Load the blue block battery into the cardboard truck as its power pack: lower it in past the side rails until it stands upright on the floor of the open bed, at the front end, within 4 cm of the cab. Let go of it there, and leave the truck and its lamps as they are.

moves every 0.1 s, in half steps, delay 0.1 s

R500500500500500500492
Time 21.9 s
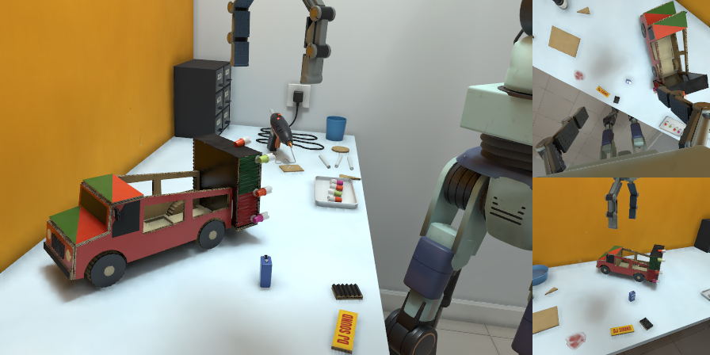C521 R503523398500600500440500580138e579420426

R501508503500496500500
R501520504500492500473
R501536509497484501500
R502552513497476501468
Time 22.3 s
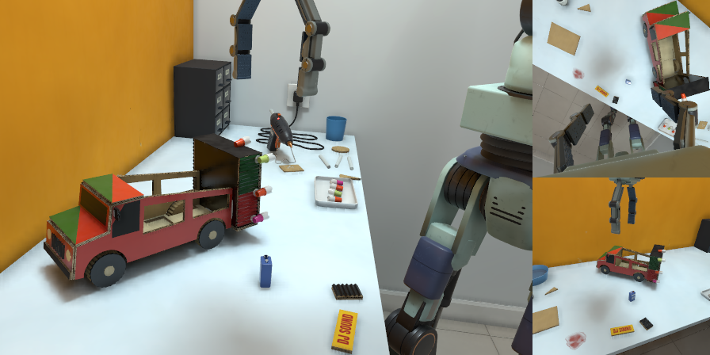C521 R503527399500600500434500575111e578420427

R502564518497470501500
R502572518497466503462
R502574518495466502500
R502572518496466501480
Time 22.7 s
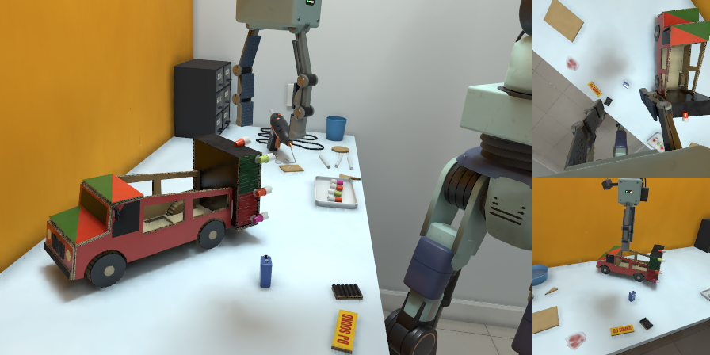C521 R504541403499600497420501560073e575422428

R502572518497466501500
R503574516497466503496
R503574516497466503500
R502574518497466503497
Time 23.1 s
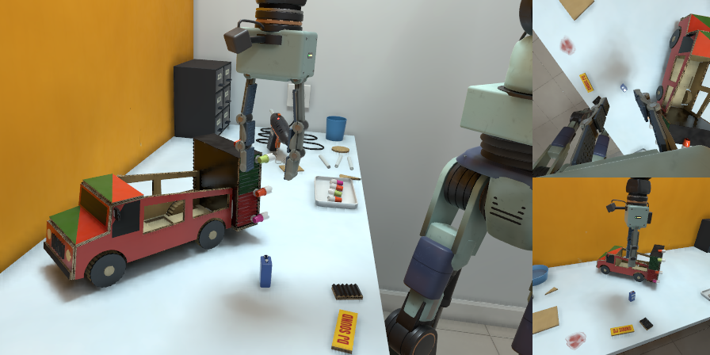C521 R504557406500600495407502536057e567427431

R503574516495466502500
R503574516496466501497
R501570515497468501500
R500566513497470503500
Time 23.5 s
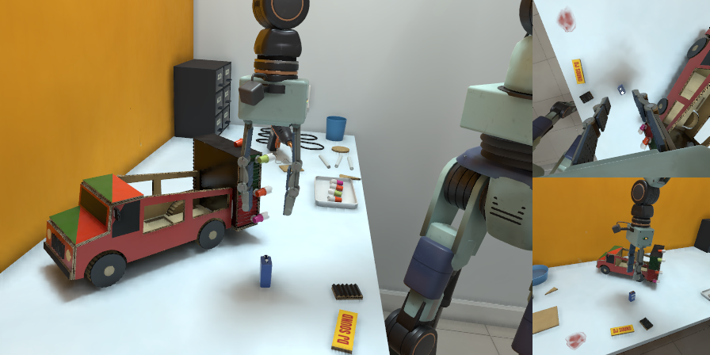C521 R505573410501600492401502511051e558435435

R502556511497474503500
R501542509497480501500
R501526504499488502500
R501514504499494502500
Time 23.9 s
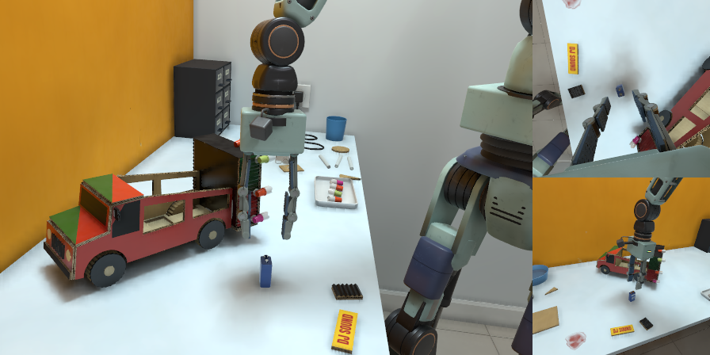C521 R505585412501599490400500493051e551443439

R501508503
hold
hold
hold
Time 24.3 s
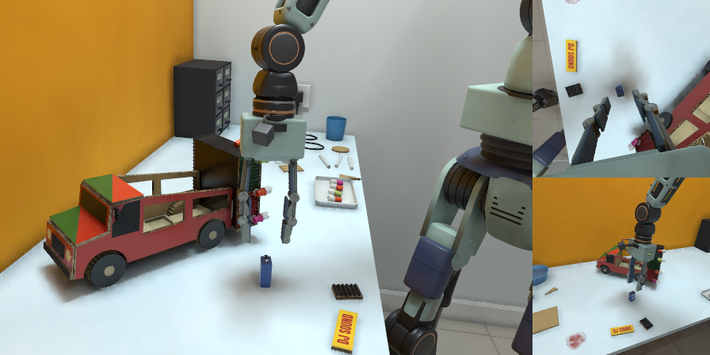C521 R505586412501599489400500491051e550444440

R501502498
R503516492
R504532489501502498500
R503546486
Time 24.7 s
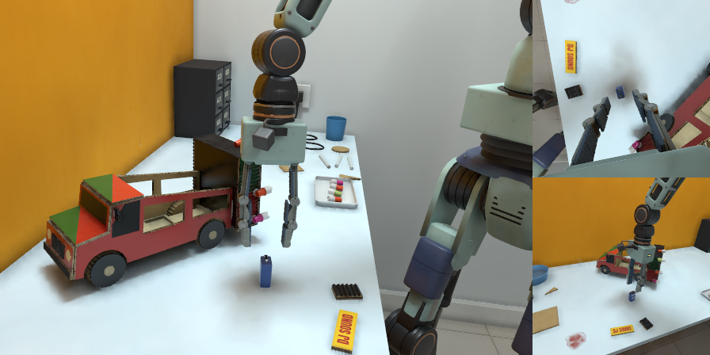C521 R505590411501599490400500492051e549447438

R503554486500502500500
R501550490
R502538494
R501520498
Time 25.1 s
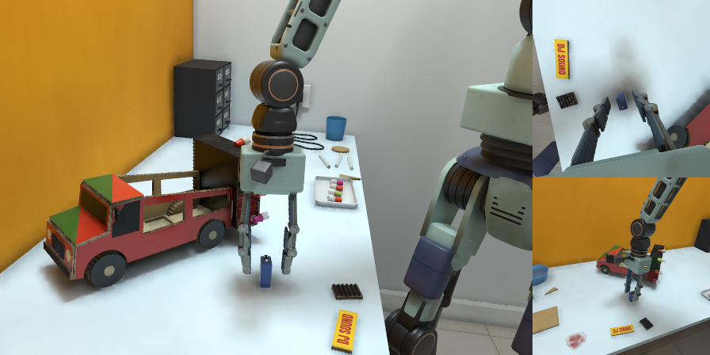C521 R506599409501599490400501493051e545453436

hold
hold
R500500500500500500460
R500500500500500500460
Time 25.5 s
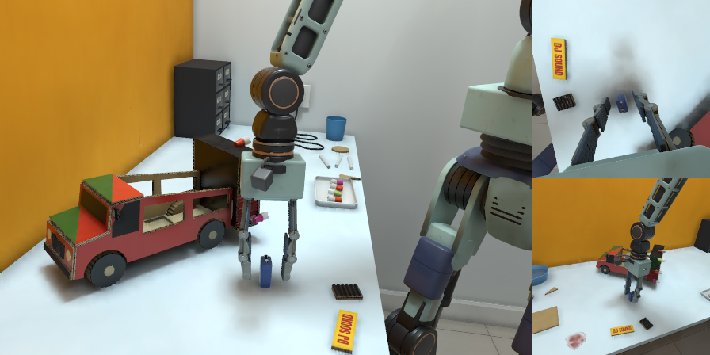C521 R506601409501599490400500493050e544455435

R500500500500500500460
hold
hold
hold
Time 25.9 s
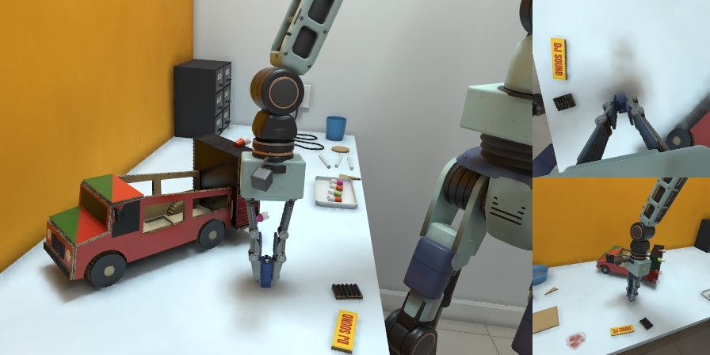C521 R506601409501599490400500493017e544455435

hold
R500500500500500500493
R499496502
R497482503500504500500
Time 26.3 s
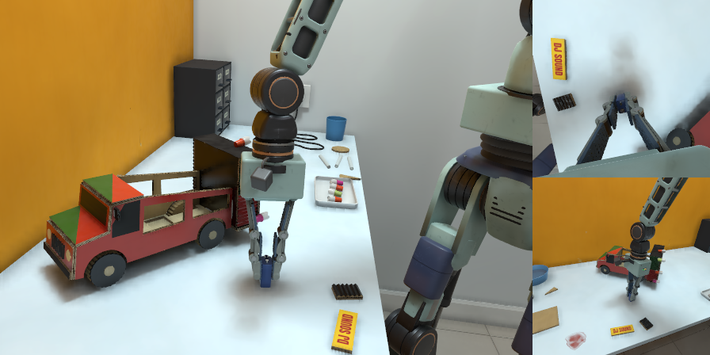C521 R506601409501599490400500493016e544455435

R492464504500510500500
R480440508500516500500
R467424514500522500500
R453420519500530500500
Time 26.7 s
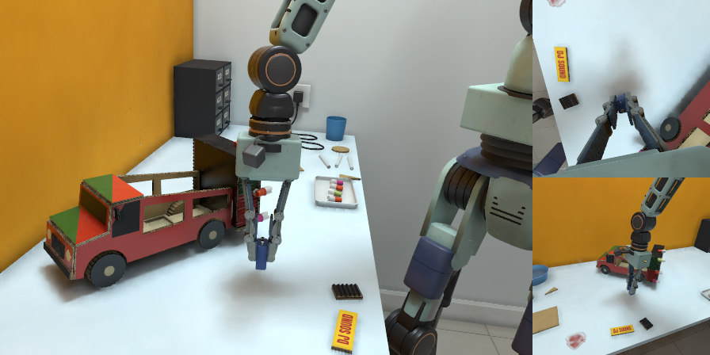C521 R502588411499599490400500505016e549447437

R443424522500534500500
R434430525501536498500
R425432531500536500500
R425438531500536500500
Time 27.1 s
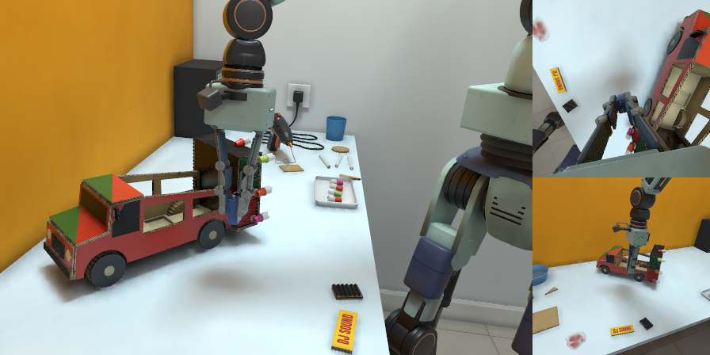C521 R489574415498599490404501528016e551443438

R425446533500536500500
R421458531499536502500
R418472533499536502500
R415484536499536502500
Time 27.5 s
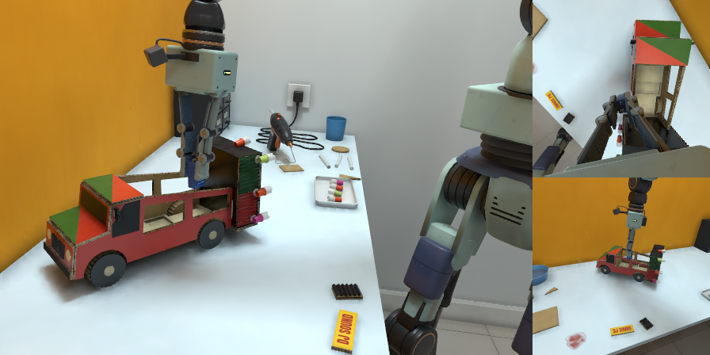C521 R470563424495599491417501556016e548447439

R418496534499532502500
R433506527501526503500
R450510521501520503500
R468506512499512502500
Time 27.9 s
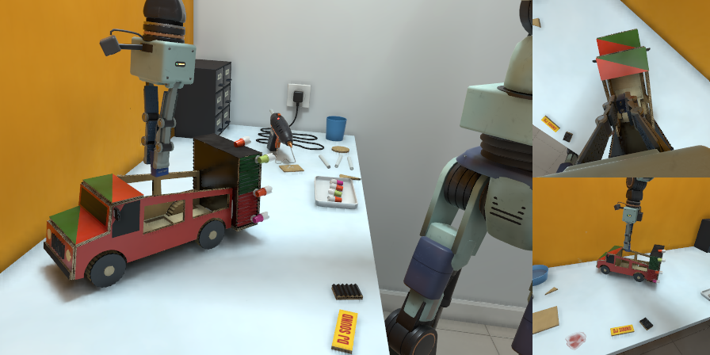C521 R456563429493599493430500571016e543457440

R483502507
R493502502502502501500
hold
hold
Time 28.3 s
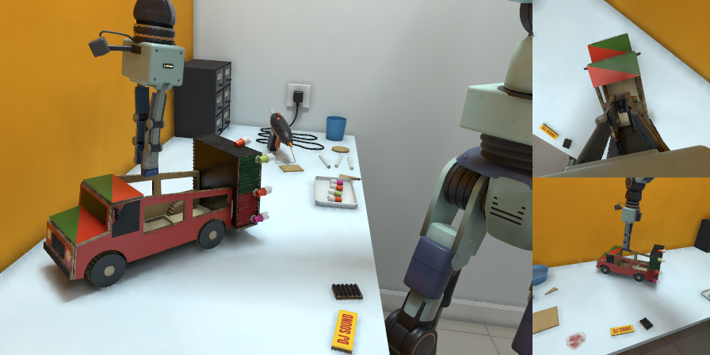C521 R453564430492599493433500574016e540463440

hold
R499514497
R498532495497500501500
R494554492
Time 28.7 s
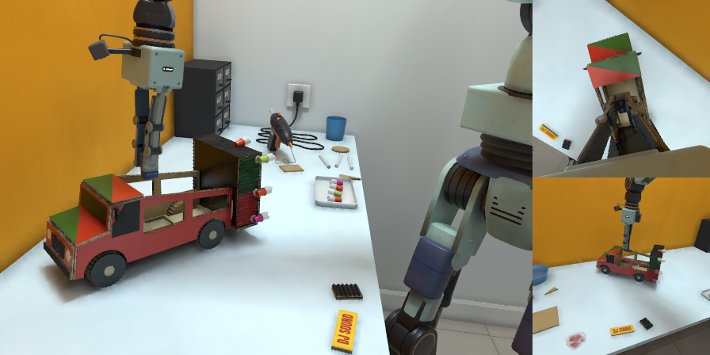C521 R453566430492599493433500574016e540463440

R493566489
R492570487
R489564488
R492552493
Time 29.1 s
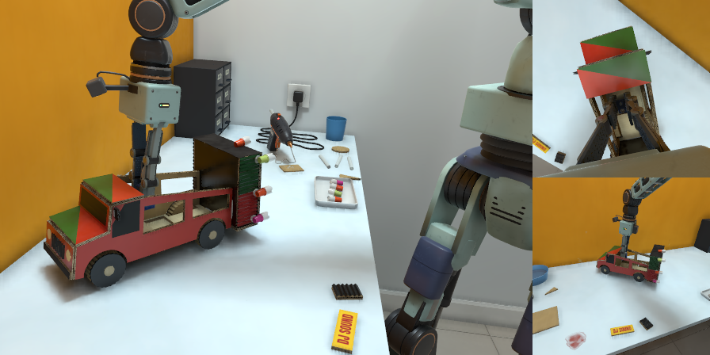C521 R451580428492599493433500574016e537473439

R495538496
R498530499
R500528500
R498520499
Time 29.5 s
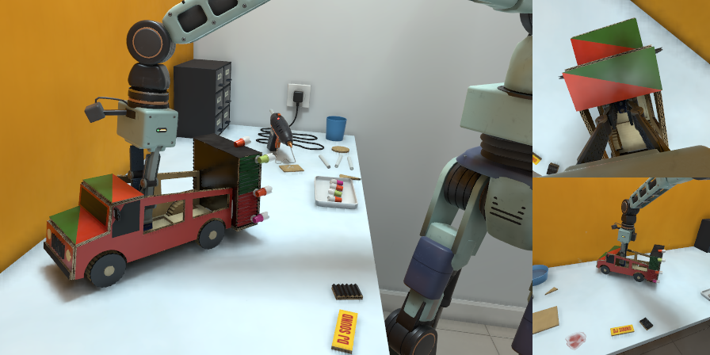C521 R450589427492599492433500574016e535482439

R500512500
hold
hold
R500500500
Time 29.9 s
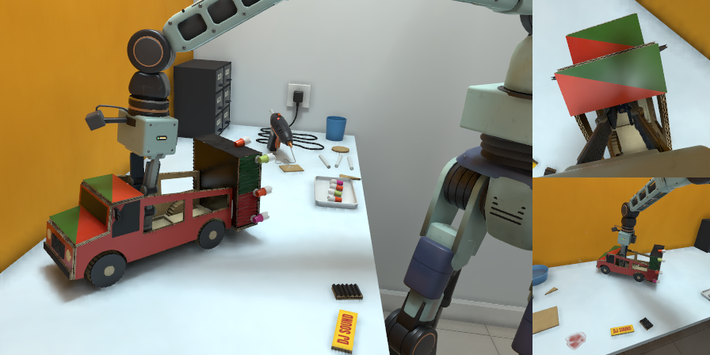C521 R450591427492599492433500574016e535483439

hold
hold
R500502500
R500504500
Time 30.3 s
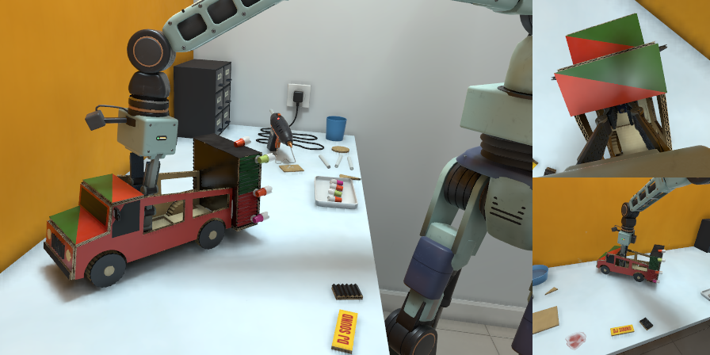C521 R450591427492599492433500574016e535484439

R500506500
R500500500
hold
hold
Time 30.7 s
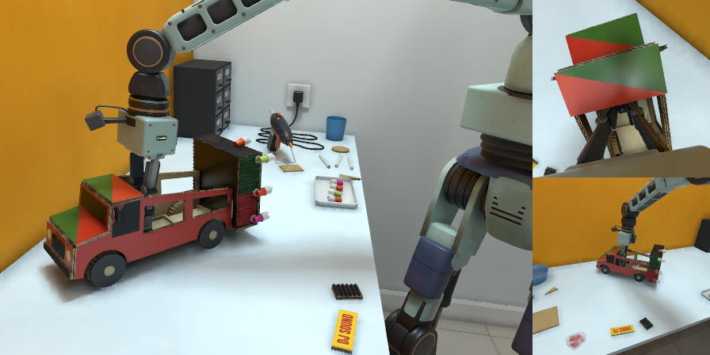C521 R450591427492599493433500574016e535484439

hold
hold
hold
R500500500500500500514
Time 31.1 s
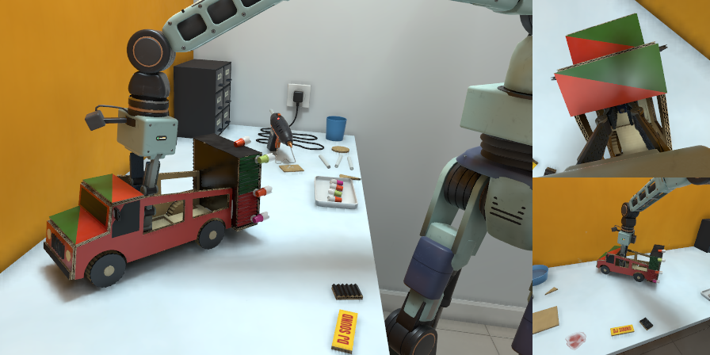C521 R450591427492599492433500574016e535484439

hold
hold
hold
hold
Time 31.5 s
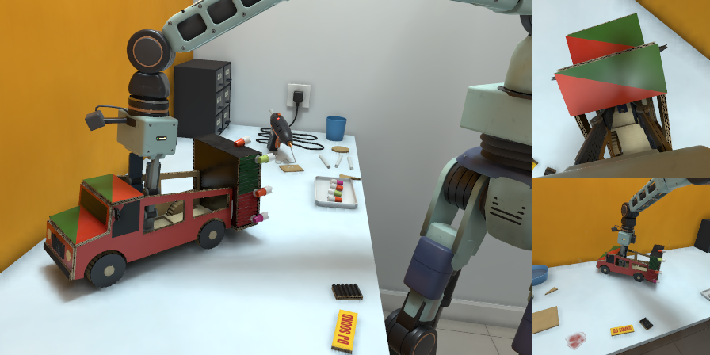C521 R450591427492599492433500574031e535484439

hold
R502490501
R501474503
R503458503
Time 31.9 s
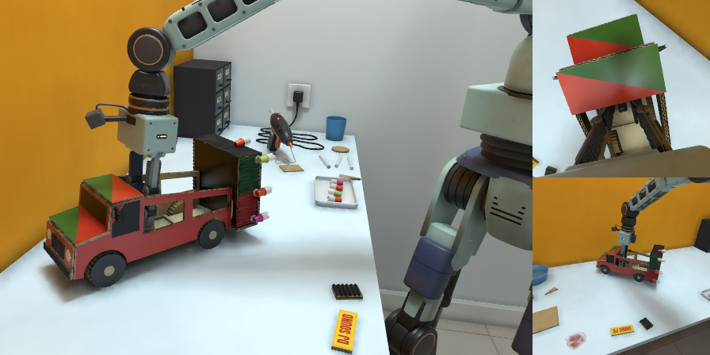C521 R450590427492599492433500574031e535483439

R507446505
R508428507
R512412513
R519408517
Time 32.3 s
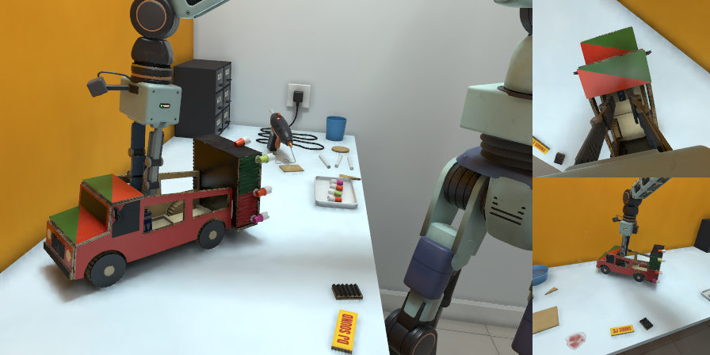C521 R452573429491599492433500574031e539468440

R522410521
R521426518501500498540
R516444514501500498540
R511464510501500498540
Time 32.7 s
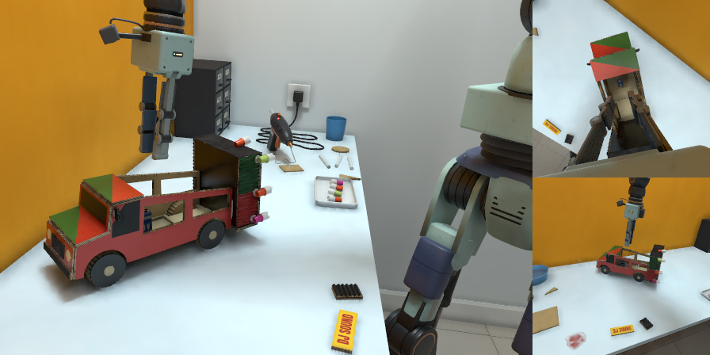C521 R456558432491599493433500574035e543456442

R506480506501500498534
R503492503
hold
R499500502
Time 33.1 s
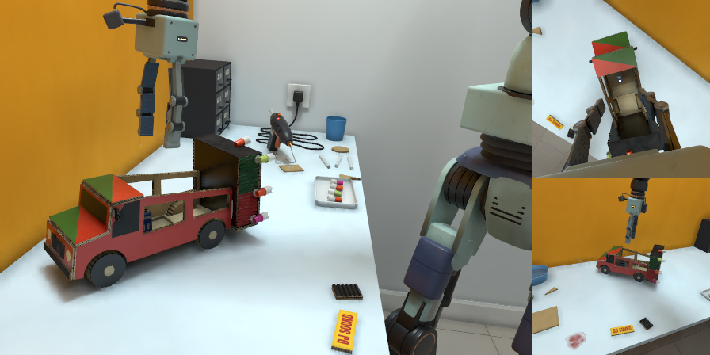C521 R458554434492599493433500574075e545452442

hold
hold
hold
hold
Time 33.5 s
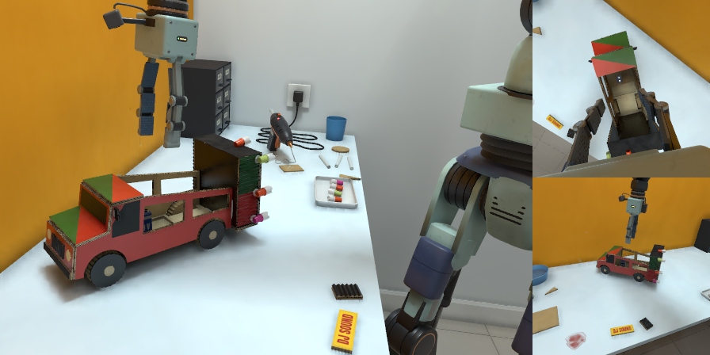C521 R458554434492599493433500574075e545452443

hold
hold
hold
hold
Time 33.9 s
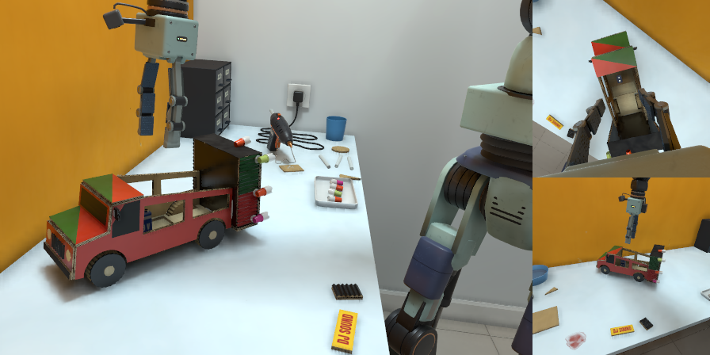C521 R458554434492599493433500574075e545452443

hold
hold
hold
hold
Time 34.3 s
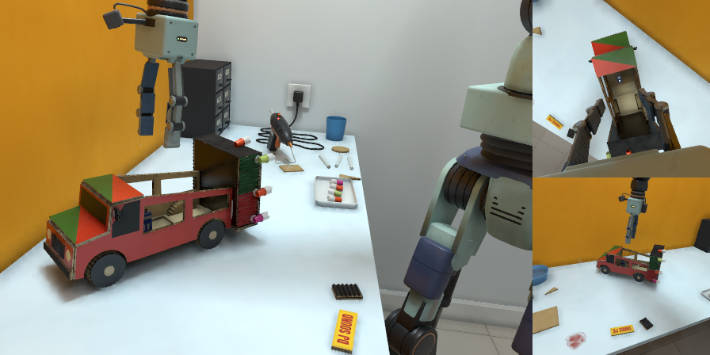C521 R458554434492599493433500574075e545452443

hold
hold
hold
hold
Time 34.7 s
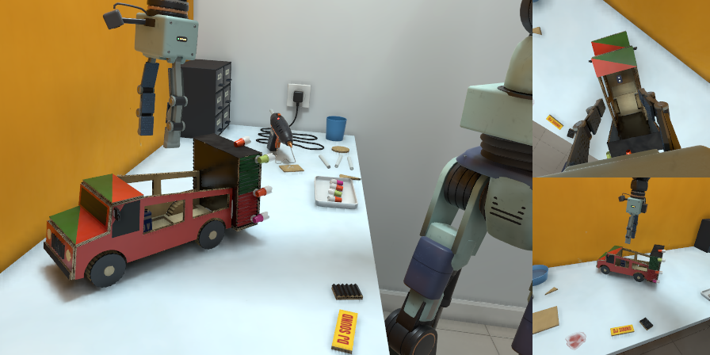C521 R458554434492599493433500574075e545452443

done
